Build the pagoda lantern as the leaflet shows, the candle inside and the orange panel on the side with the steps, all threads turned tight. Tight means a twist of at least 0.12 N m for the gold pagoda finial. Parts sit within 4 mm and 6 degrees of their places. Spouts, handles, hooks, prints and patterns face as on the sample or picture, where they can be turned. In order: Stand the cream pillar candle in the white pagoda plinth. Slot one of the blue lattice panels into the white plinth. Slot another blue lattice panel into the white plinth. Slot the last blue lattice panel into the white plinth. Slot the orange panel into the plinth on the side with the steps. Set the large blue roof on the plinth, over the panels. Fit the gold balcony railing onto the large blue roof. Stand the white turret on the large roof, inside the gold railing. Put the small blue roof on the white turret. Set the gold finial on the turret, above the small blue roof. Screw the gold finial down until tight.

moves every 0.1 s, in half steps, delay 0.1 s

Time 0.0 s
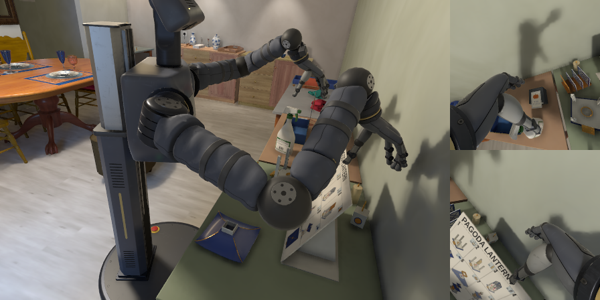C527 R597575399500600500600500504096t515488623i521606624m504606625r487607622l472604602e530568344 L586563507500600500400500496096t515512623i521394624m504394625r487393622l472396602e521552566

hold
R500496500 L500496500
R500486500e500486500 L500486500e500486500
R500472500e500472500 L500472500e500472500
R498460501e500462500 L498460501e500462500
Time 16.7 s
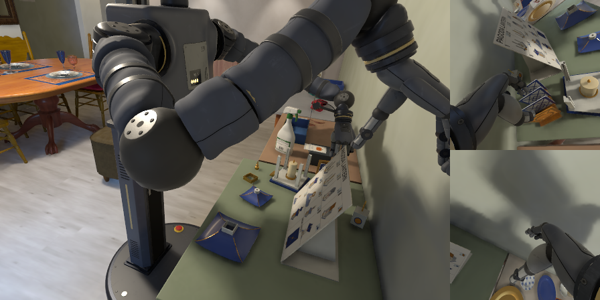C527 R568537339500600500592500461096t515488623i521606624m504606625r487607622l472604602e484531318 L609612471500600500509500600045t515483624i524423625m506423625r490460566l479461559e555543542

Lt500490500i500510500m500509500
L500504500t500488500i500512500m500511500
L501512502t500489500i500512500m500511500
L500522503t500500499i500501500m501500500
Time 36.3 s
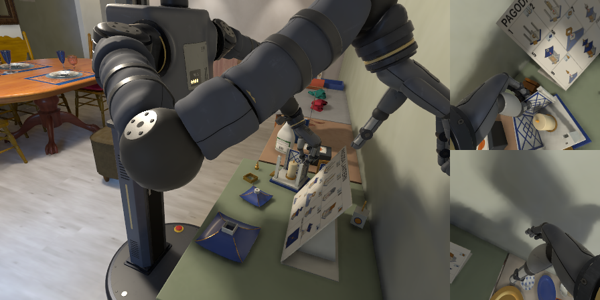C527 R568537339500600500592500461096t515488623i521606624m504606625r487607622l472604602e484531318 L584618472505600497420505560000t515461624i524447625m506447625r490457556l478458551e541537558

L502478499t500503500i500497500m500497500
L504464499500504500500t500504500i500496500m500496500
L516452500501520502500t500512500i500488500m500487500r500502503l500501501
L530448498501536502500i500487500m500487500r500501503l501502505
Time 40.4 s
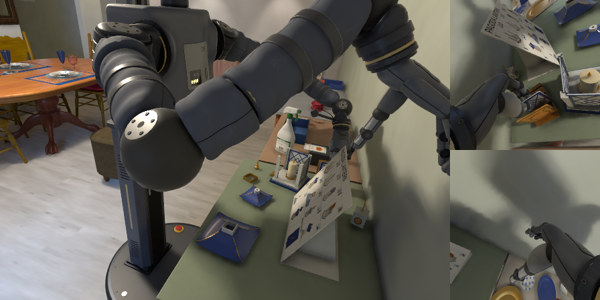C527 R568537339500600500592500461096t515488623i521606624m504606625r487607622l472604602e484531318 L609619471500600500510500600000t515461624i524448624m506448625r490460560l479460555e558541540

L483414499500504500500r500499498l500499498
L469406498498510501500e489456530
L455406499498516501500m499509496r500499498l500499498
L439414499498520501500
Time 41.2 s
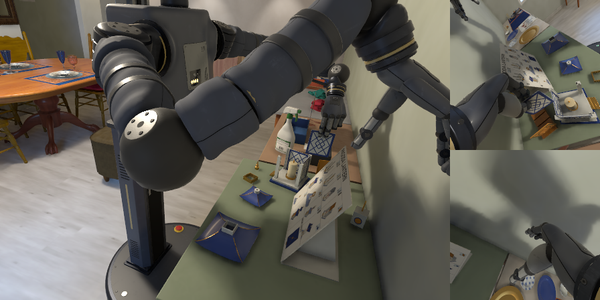C527 R568537339500600500592500461096t515488623i521606624m504606625r487607622l472604602e484531318 L590586470500600498530502595000t515461624i524448625m506449626r490458556l478458551e551528552

L409498498498530504500
L428516498497524503500
L453528498498516501500
L477530498498508501500
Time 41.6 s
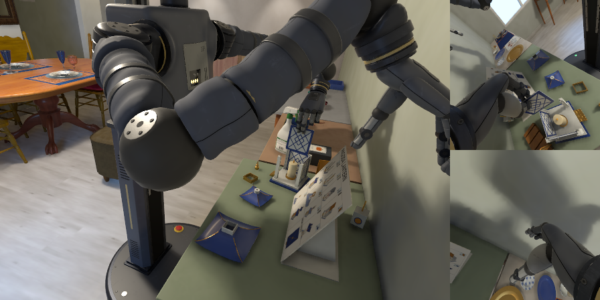C527 R568537339500600500592500461096t515488623i521606624m504606625r487607622l472604602e484531318 L571585469498600495550505587000t516461624i524448625m507449625r490457556l478458551e546527556

L492522499
L498510501
L500504500
hold
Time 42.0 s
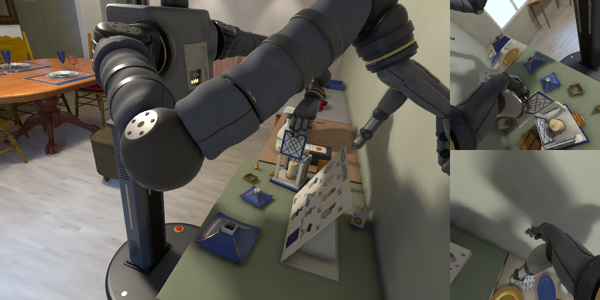C527 R568537339500600500592500461096t515488623i521606624m504606625r487607622l472604602e484531318 L568590469497600495553506585000t516461624i524448625m507449625r490457556l478458551e546528556

hold
hold
L500500500500504500500i498506498m498509495
L498502501499508498500
L498504501497510497500
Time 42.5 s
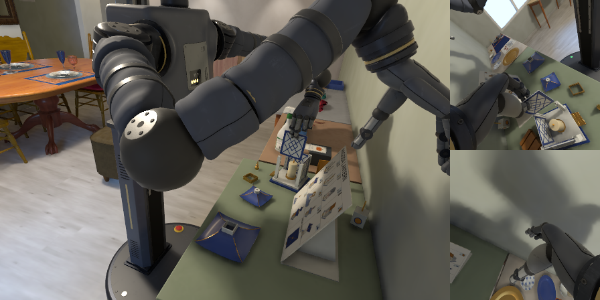C527 R568537339500600500592500461096t515488623i521606624m504606625r487607622l472604602e484531318 L568590469497600495554506584000t516461624i524448625m507449625r490457556l478458551e547529556

L498506501497510497500e505496496
L500506500497508497500
L501504502497508497500
hold
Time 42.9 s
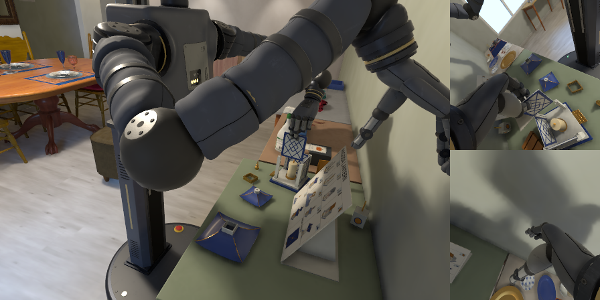C527 R568537339500600500592500461096t515488623i521606624m504606625r487607622l472604602e484531318 L568591469499600493559506580000t516461624i524447625m505449625r490457556l478458551e547528556

L498502501
hold
L500502500
hold
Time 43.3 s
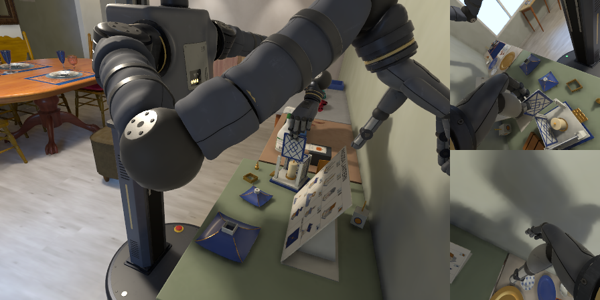C527 R568537339500600500592500461096t515488623i521606624m504606625r487607622l472604602e484531318 L568592469499600493561506579000t516461624i524447625m505449625r490457556l478458551e547528555

hold
hold
L500498500501504502500
L500498500501508504500
L501500502500508506500
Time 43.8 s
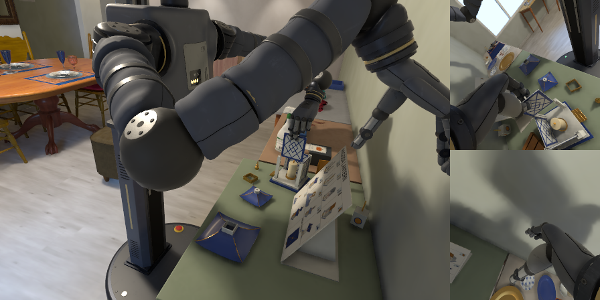C527 R568537339500600500592500461096t515488623i521606624m504606625r487607622l472604602e484531318 L568592469498600493563506578000t516461624i524447625m505449625r490457556l478458551e548529555

L501502502500508506500
L500506500
L500508500
L500512500
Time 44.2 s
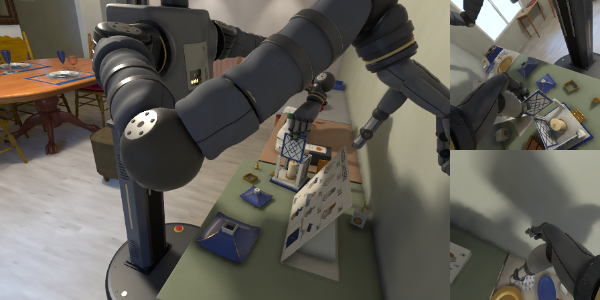C527 R568537339500600500592500461096t515488623i521606624m504606625r487607622l472604602e484531318 L568593469495600493566509575000t516461624i524447625m505449625r490457556l478458551e549530553

L500512500
hold
hold
hold
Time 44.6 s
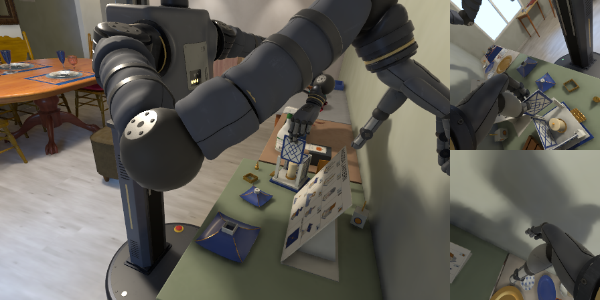C527 R568537339500600500592500461096t515488623i521606624m504606625r487607622l472604602e484531318 L568595469495600493566509575000t516461624i524447625m505449625r490457556l478458551e549530553

L500518500t500485494i498507497
L500536500
L500552500
L500562500500502500500
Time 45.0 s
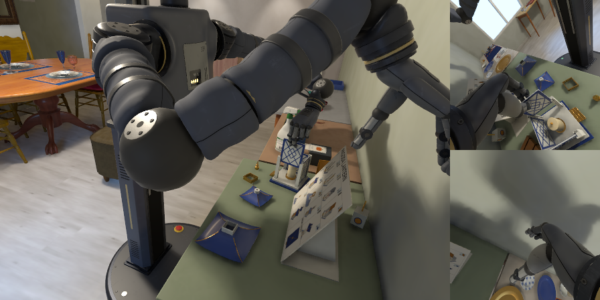C527 R568537339500600500592500461096t515488623i521606624m504606625r487607622l472604602e484531318 L568600469495600493566509575000t515461624i523447625m505449625r490457556l478458551e550532552

L498566501
L497562500
L500550500
L500538500e507510489
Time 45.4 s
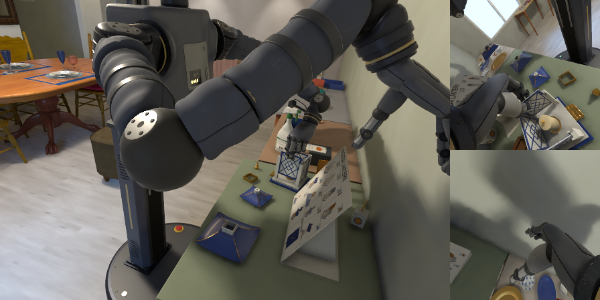C527 R568537339500600500592500461096t515488623i521606624m504606625r487607622l472604602e484531318 L568613469495600493566509574000t515461624i523447625m505449625r490457556l478458551e551537550

L500524500
L500516500
hold
hold
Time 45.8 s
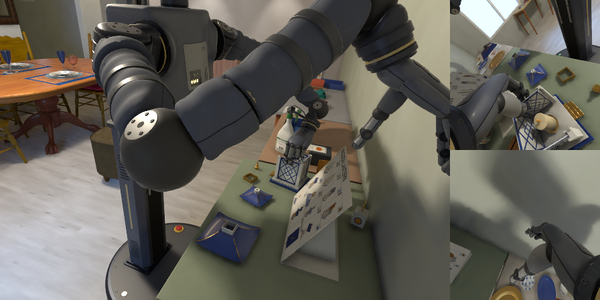C527 R568537339500600500592500461096t515488623i521606624m504606625r487607622l472604602e484531318 L568618469495600493566509574000t515461623i523447625m505449625r490457556l478458551e552539548

L500500500
Lt499485495
L500500500501500502500t499489496i499505498m500507496
Lt500496499i500502500m500502499
L500498500t500501500i500499500m500499500
L500496500t500502500i500498500m500498500
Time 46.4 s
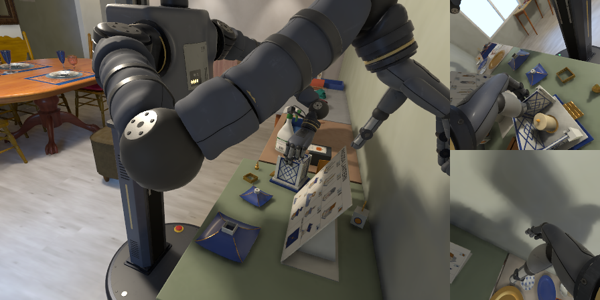C527 R568537339500600500592500461096t515488623i521606624m504606625r487607622l472604602e484531318 L568618469494600494566509574000t515462624i523446626m506449625r490457556l478458551e552539548

L500492500t500503500i500497500m500497500
L500478500t500504500i500496500m500496500
L504464502500498500500t500512500i500488500m500485500r500502504l501502502
L522450505502490499500t500510500i500488500m500486500r500501504l501503503
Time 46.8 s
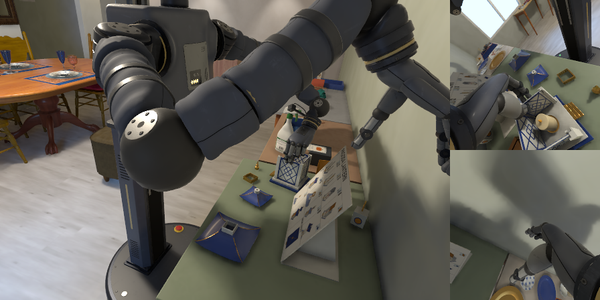C527 R568537339500600500592500461096t515488623i521606624m504606625r487607622l472604602e484531318 L568615469494600494566509574007t515466624i523443625m506444625r490457556l478458551e552538548

L546444508503480497500r500502507l500502505
L580456513503466497500t500503500l500501504
L606478520505454496500r500500504
L619498522506448498500m501499500r500500502l501500502e509492492
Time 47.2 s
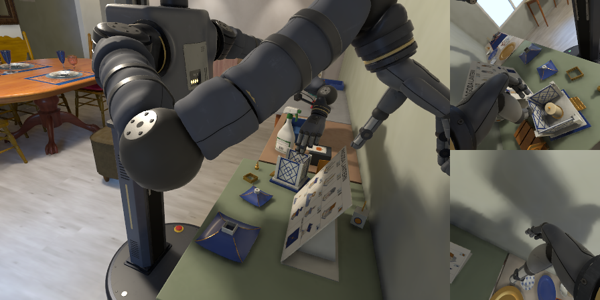C527 R568537339500600500592500461096t515488623i521606624m504606625r487607622l472604602e484531318 L581605472497600495551506586028t515475624i523432625m506432625r490460563l478461556e551534551

L618508521506448498500r500500502l501500502
L602518518506456498500r500500502
L580528513506464498500r500500502l500500502
L552532508503476497500
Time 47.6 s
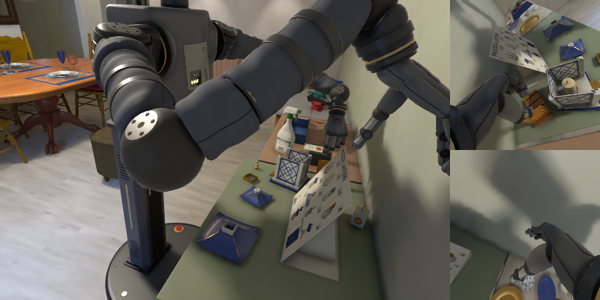C527 R568537339500600500592500461096t515488623i521606624m504606625r487607622l472604602e484531318 L604608477499600499518502598029t515475624i523432625m507431625r490459565l479461559e554534548

L531528505502486499500
L513516502
L503506500
hold
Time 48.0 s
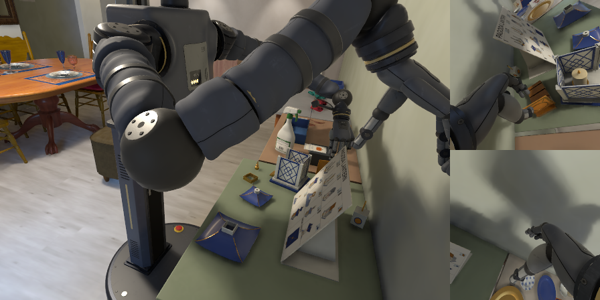C527 R568537339500600500592500461096t515488623i521606624m504606625r487607622l472604602e484531318 L610612478499600500509500600029t515475624i523432625m507431625r490459566l478461560e556537544

hold
L500512500502500499500t500497500i500504500m500505500
L500526500t500496500i500505500
L497532500i500505500m500505500
L500530500499500498500t500497500i500505500m500505500
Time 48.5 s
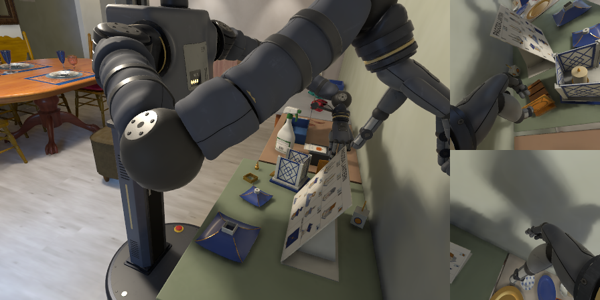C527 R568537339500600500592500461096t515488623i521606624m504606625r487607622l472604602e484531318 L610615478500600500509500600024t515473624i523435625m507434625r490459566l478461560e556538544

L500526500t500497500i500505500m500505500
L500518500t500497501i500505500m500506500
L500510500t500497501i500506500m500506500
Lt500496500i500506500m500506500
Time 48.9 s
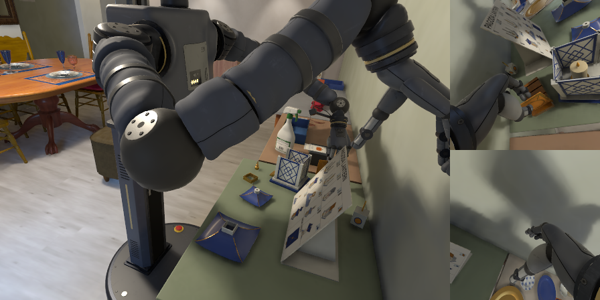C527 R568537339500600500592500461096t515488623i521606624m504606625r487607622l472604602e484531318 L610621478501600500509500600014t515470624i523441626m507440626r490459566l478461560e556541542

Lt500494500i500506500m500506500
Lt500493500i500506500m500505500
hold
Li500502499
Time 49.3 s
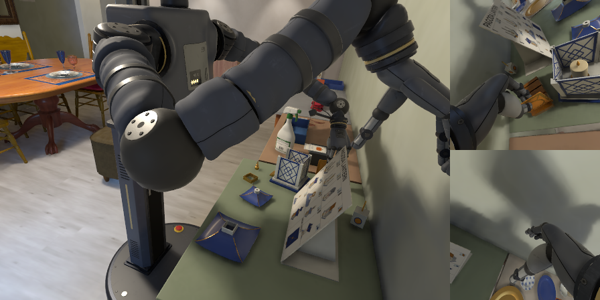C527 R568537339500600500592500461096t515488623i521606624m504606625r487607622l472604602e484531318 L610621478501600500509500600002t515464625i524447626m507447626r490459566l478461560e556541542

Lt500492497i499504498m499504498r500500499l501500499
Lt501486494i498507497m499507496r500500497l501500497
Lt502480492i498507497m499508495
Lr500500497l501500497
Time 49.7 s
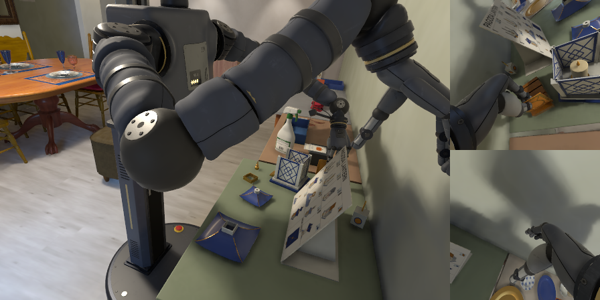C527 R568537339500600500592500461096t515488623i521606624m504606625r487607622l472604602e484531318 L610621478501600500509500600000t515464625i523451625m506449625r490459565l479461559e556541542

L500496500m499506497r500500497l501499497
L500482500t502481493
L500464500r500500497l500500498
L496438501500504500500l500500498e500464516
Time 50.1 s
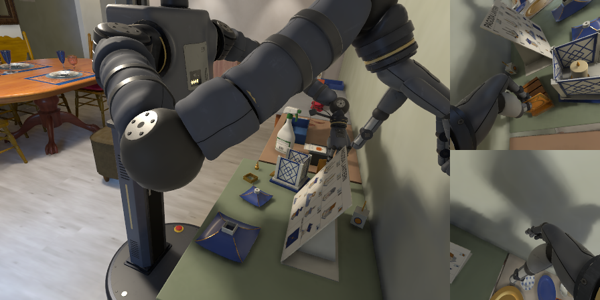C527 R568537339500600500592500461096t515488623i521606624m504606625r487607622l472604602e484531318 L610620478501600500509500600000t515464625i523451625m506450625r490459561l479460555e556541543

L490418503500512500500r500499497l500500498e496462520
L480406504500528500500e497464515
L465408506498546501500
L457418508498558501500i499504498r500499498l500499499
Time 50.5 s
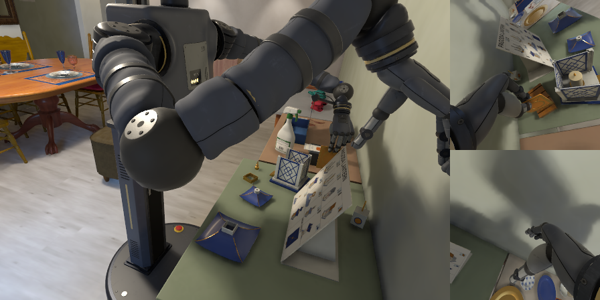C527 R568537339500600500592500461096t515488623i521606624m504606625r487607622l472604602e484531318 L608604478501600500519500598000t514464625i523452625m505450625r490459558l479460553e555533546

L454434508498562501500
L454452508500564503500
L454466508500564503500
L453474506500564503500r499499499l500499499e513494484
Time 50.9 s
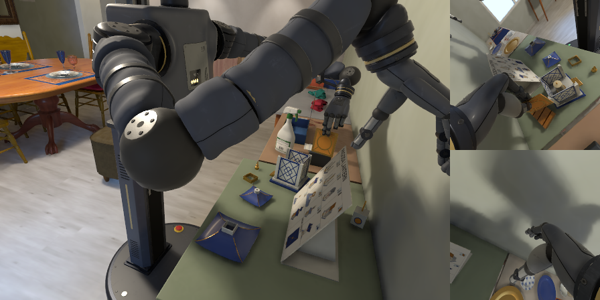C527 R568537339500600500592500461096t515488623i521606624m504606625r487607622l472604602e484531318 L598589480500600498559501581000t514464625i523451625m505450625r490458557l479460552e556530546

L453478506498564504500e514492483
L452482509498566504500e514494483
L452488509500564503500e513500484
L454492508501564502500e510498487
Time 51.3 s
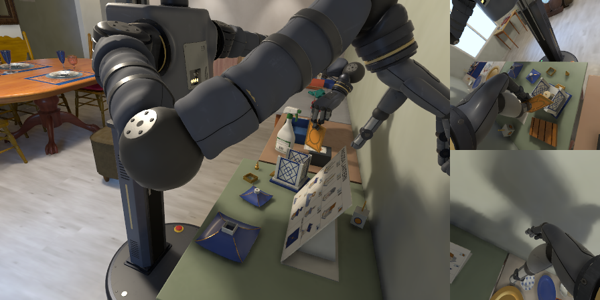C527 R568537339500600500592500461096t515488623i521606624m504606625r487607622l472604602e484531318 L588584481498600498589503545000t514464625i523451625m505450625r490457556l478459551e558528544

L454496508500564503500
L454494508500564503500
L454496508501562502500
L454496508501562502500e511490485
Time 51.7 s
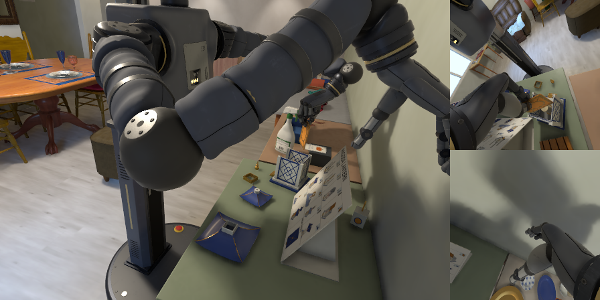C527 R568537339500600500592500461096t515488623i521606624m504606625r487607622l472604602e484531318 L578583483496600499600504499000t514463625i523451625m505450625r489457556l478459551e560528541

L453498506503562503500e512474487
L457510505503558503500e514472483
L463524506501550502500e513476481
L475532505500532503500e507494489
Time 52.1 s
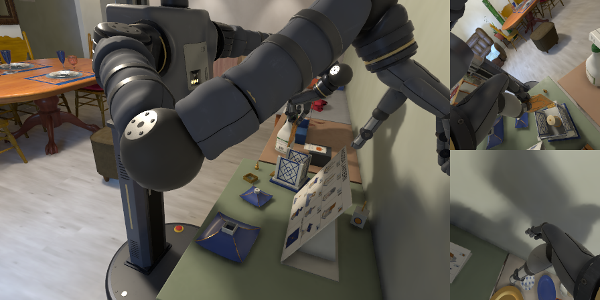C527 R568537339500600500592500461096t515488623i521606624m504606625r487607622l472604602e484531318 L568583484495600502589505455000t514464625i523451625m505450625r489457556l478459551e562524539

L488532502500516503500e505506490
L496522501
L500510500
L500502500
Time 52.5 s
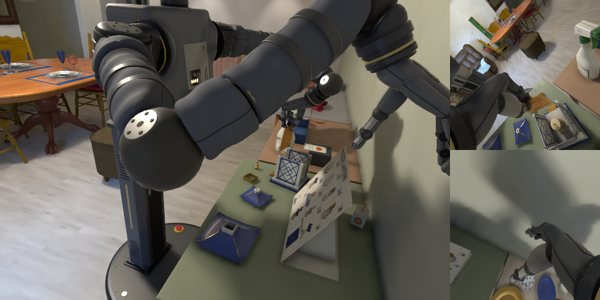C527 R568537339500600500592500461096t515488623i521606624m504606625r487607622l472604602e484531318 L565589485494600503580507441000t514463625i523451625m505450625r489457556l478459551e563524537

hold
hold
L498502501500496497500
L498504501498492494500
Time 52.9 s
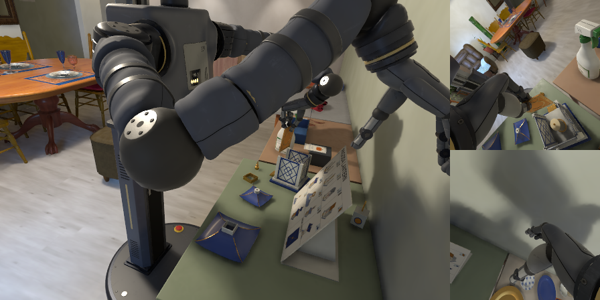C527 R568537339500600500592500461096t515488623i521606624m504606625r487607622l472604602e484531318 L565590485494600503581507441000t514463625i523451625m505450625r489457556l478459551e563524537

L497504503496492495500
L497504503496492495500
L498504501498492494500
L498504501499492496500
